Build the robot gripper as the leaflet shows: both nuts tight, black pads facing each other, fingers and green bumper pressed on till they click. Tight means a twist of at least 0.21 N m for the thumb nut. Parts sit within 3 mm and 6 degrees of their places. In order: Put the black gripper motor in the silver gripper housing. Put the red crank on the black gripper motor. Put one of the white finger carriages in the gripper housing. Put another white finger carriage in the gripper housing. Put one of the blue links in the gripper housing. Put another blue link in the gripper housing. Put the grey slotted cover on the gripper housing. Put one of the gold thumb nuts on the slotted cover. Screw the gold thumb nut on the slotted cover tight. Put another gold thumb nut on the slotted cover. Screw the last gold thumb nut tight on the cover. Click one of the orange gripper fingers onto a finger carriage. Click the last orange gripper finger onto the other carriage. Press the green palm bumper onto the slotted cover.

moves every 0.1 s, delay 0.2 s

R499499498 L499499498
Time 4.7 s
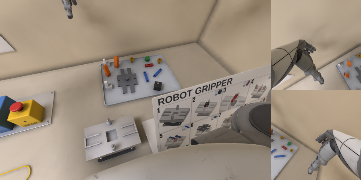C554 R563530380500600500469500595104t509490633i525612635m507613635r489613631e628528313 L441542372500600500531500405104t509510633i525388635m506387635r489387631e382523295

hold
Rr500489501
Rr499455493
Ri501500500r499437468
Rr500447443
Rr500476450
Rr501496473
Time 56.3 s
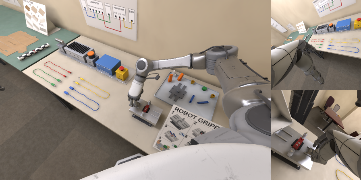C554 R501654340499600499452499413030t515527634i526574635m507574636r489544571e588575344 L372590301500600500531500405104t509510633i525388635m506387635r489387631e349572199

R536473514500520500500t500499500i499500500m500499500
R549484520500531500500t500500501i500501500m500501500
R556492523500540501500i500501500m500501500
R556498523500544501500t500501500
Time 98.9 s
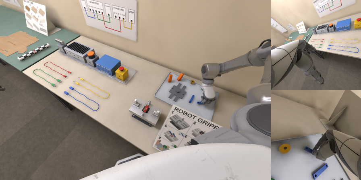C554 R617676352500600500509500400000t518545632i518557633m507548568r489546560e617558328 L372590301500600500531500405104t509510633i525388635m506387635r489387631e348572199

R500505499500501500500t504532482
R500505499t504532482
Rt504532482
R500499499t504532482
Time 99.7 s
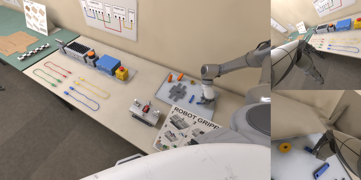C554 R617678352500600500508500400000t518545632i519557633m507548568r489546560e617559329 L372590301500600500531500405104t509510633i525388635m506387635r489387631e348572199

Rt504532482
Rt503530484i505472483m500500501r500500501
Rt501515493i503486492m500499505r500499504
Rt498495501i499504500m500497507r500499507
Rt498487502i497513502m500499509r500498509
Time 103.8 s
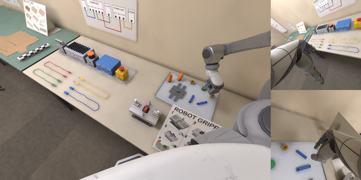C554 R612646355500600499533499406011t515531634i517570636m507547580r489543571e622537324 L372590301500600500531500405104t509510633i525388635m506387635r489387631e348572199

Rt495466500i500535499
Rt495468497i501529497
hold
hold
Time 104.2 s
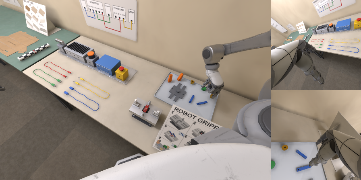C554 R612646355500600499533499406062t510498635i516607636m507547580r489543571e622537324 L372590301500600500531500405104t509510633i525388635m506387635r489387631e348572199

hold
hold
R496509501501496500500t501506501i500496501e492503509
R492521503501490500500t502509501i500493501
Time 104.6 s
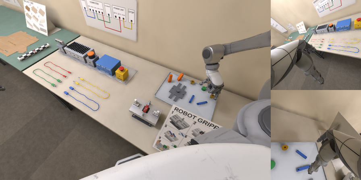C554 R612646355500600499533499406073t509490633i516611635m507547580r489543571e622537324 L372590301500600500531500405104t509510633i525388635m506387635r489387631e348572199

R485535508500477500500t502512500i500491500
R480544510500466500500t502511500i500494499
R478546510500465500500t502510498
R481542508501471500500t502510495i500496499
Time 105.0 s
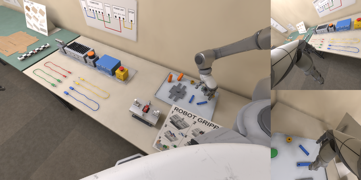C554 R606660358500600499560500420054t511503634i516599636m507547580r489543571e613544332 L372590301500600500531500405104t509510633i525388635m506387635r489387631e348572199

R488532505501482500500t503510491i500493496
R494521502501492500500t503510490i500490492
R498511500501497500500t502510493i500490490
R500505499t502509497i500491492
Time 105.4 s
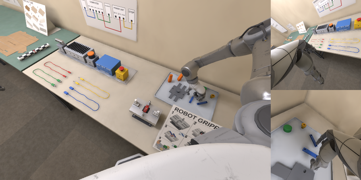C554 R601674361500600499580500440036t514516625i516590632m507547580r489543571e605553338 L372590301500600500531500405104t509510633i525388635m506387635r489387631e349572199

Ri500491496
Ri501490498
Rt500502500i501494499
Rt501502500i501495500
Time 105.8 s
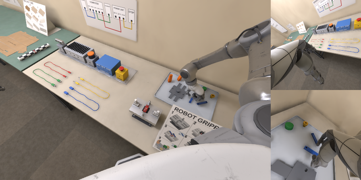C554 R600676361500600500580500441021t515525622i517578624m507547580r489543571e605554339 L372590301500600500531500405104t509510633i525388635m506387635r489387631e349572199

Rt500504500i500496500
Rt500501500
Rt501511497i502487495m500500498r500500498
R500502500t500502500i500499500m500500501r500500501
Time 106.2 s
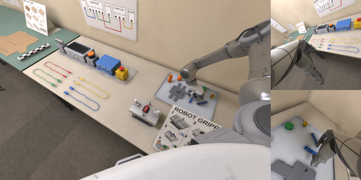C554 R600676361500600500580500441015t516528622i518572623m507547580r489543571e605554339 L372590301500600500531500405104t509510633i525388635m506387635r489387631e349572199

R500509499t500506499i500496499m499500500r500501500
R500513499t499497502i499506503m500500502r500500501
R500512499
R500509499
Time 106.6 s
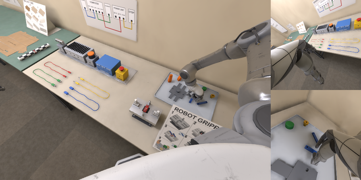C554 R601679361500600500580500441008t517533621i518567622m507547580r489544571e604557339 L372590301500600500531500405104t509510633i525388635m506387635r489387631e349572199

R500505498t500499500
R500502499i500501500
hold
hold
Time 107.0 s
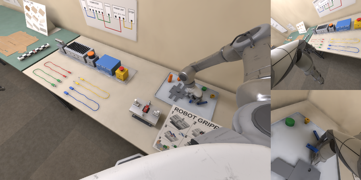C554 R600682361500600500580500441012t516530622i518571624m507547581r489543571e603559340 L372590301500600500531500405104t509510633i525388635m506387635r489387631e349572199

hold
Rt501503500i500497500
Rt501505500i500495500
Rt501505500
Rt501505500i501495500
Rt501505500i501495500
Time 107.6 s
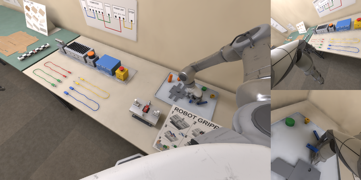C554 R600682361500600500580500441008t517534622i518569624m507547581r489543571e603559340 L372590301500600500531500405104t509510633i525388635m506387635r489387631e349572199

Rt501505500i501495500
Rt501505500i500495500
Rt501508497i501491496m500500498r500500499
Rt502518491i504481489m500500497r500500497
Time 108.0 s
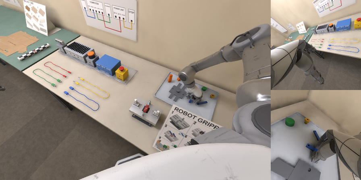C554 R600682361500600500580500441001t518539623i519566624m507547581r489543571e603559340 L372591301500600500531500405104t509510633i525388635m506387635r489387631e349572199

R500500499500501500500t503527485i506474482m500500496
Rt503526487i504475484m500500496r500500497
Rt503527487m500500497r500500497
Rt503527487m500500497r500500497
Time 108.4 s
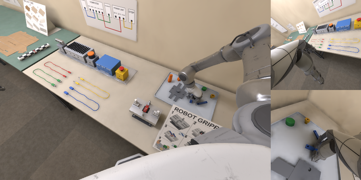C554 R600682361500600500580500440000t518540621i521564623m507547577r489543568e603559339 L372590301500600500531500405104t509510633i525388635m506387635r489387631e349572199

Rt504527486m500500497r500500497
Rt504527486m500500497r500501497
Rt503527486m500500497r500501497
Rt503527486m500500497r500501497
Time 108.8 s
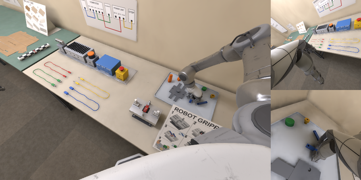C554 R600682361500600500580500440000t518540622i519564623m507547573r489544565e603559339 L372590301500600500531500405104t509510633i525388635m506387635r489387631e349572199

Rt504527486m500501497r500501498
Rt504527486
Rt504527486r500502499
Rt504527486m500501499
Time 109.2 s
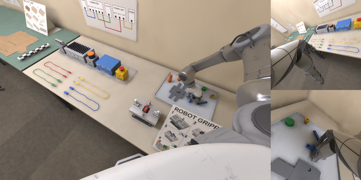C554 R600682361500600500580500440000t518540622i519564623m507548569r489545561e603559339 L372590301500600500531500405104t509510633i525388635m506387635r489387631e349572199

Rt504527486
Rt504527486
R500497499t504527486
R499492499t504527486
R496486498500501500500t504527486
R489481496500504500500t504527486e500486501
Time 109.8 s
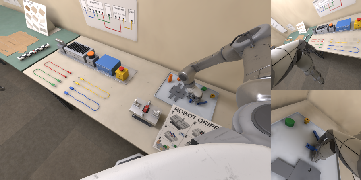C554 R600681361500600500580500440000t518540622i519564623m507548568r489547560e603558339 L372590301500600500531500405104t509510633i525388635m506387635r489387631e349572199

R482479494501507500500t504528486i505475485e496486504
R477480493500509500500t504528486
R474482492500510501500t504527486
R474484492500512501500t503527485
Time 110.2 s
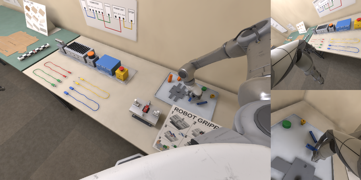C554 R595673359500600501576500435000t518540622i519564623m507548568r489547560e603552340 L372591301500600500531500405104t509510633i525388635m506387635r489387631e349572199

R474484491500514500500t503527485
R474485491500515500500t503527485
R473485492500515501500t503527485
R473486492500516501500t503527485
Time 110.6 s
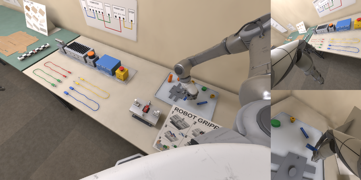C554 R584667356500600501562501422000t518540622i519564623m507548568r489547560e602549340 L372590301500600500531500405104t509510633i525388635m506387635r489387631e349572199

R473486491500517501500t503527485
R473485491500518501500t503527485
R473485491500519501500t503527485
R473486491501519501500t503527485
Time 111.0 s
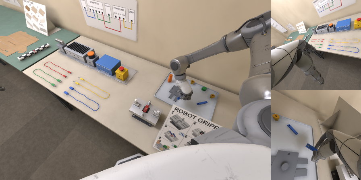C554 R572661353500600502542502409000t518540622i519564623m507548568r489547560e603547340 L372591301500600500531500405104t509510633i525388635m506387635r489387631e349572199

R473487492501519501500t503527485
R473487492501520501500t503527485
R472487491500521501500t503527485e500494500
R472488491500521501500t503527485e500495500
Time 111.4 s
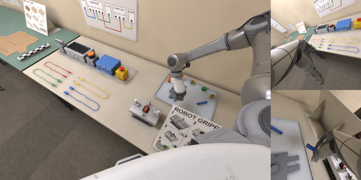C554 R560655349501600503515503401000t518540622i519564623m507548568r489547560e603546340 L372591301500600500531500405104t509510633i525388635m506387635r489387631e349572199

R472488491501520501500t503527485
R472489492501520501500t503527485
R472489492501520501500t503527485
R472490491501520501500t503527485
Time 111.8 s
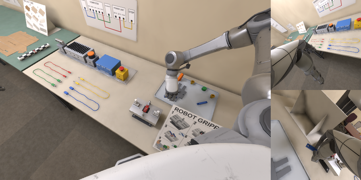C554 R548650346502600504485505401000t518540622i519564623m507548568r489547560e604543339 L372591301500600500531500405104t509510633i525388635m506387635r489387631e349572199

R471490491501520501500t503527485
R471490491501520501500t503527485
R471490491501519501500t503527485
R471490491501518501500t503527485
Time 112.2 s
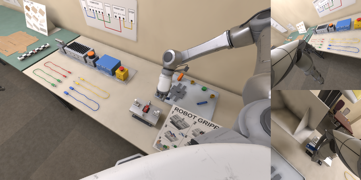C554 R536646342503600505457506410000t518540622i519564623m507548568r489547560e604542339 L372590301500600500531500405104t509510633i525388635m506387635r489387631e349572199

R471491491501517501500t503527485
R470492490500516500500t503527485
R470495490500515500500t503527485e484496509
R470500491501514501500t503527485
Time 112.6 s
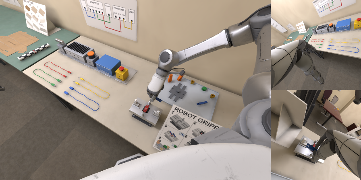C554 R524642339505600505436507424000t518540622i519564623m507548568r489547560e601540341 L372591301500600500531500405104t509510633i525388635m506387635r489387631e349572199

R472506492501511501500t503527485
R478515493501509501500t503528485
R485521495501506501500t503528485
R493523497t503527485
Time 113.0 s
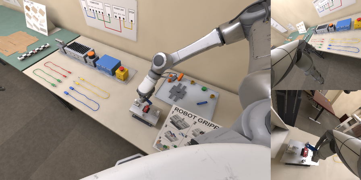C554 R512643335506600504423507437000t518540622i519564623m507548568r489547560e593541346 L372591301500600500531500405104t509510633i525388635m506387635r489387631e349572199

R498520498t503527485
R501514499t503527485
R501509499t503528485
R501504499t503528485
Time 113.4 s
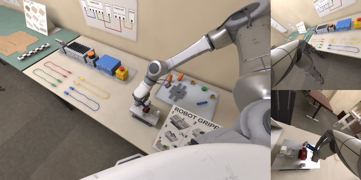C554 R508652334506600504420507440000t518540622i519564623m507548568r489547560e590547347 L372591301500600500531500405104t509510633i525388635m506387635r489387631e349572199

R501502499t503528485
Rt503527485
Rt503527485
Rt503528485
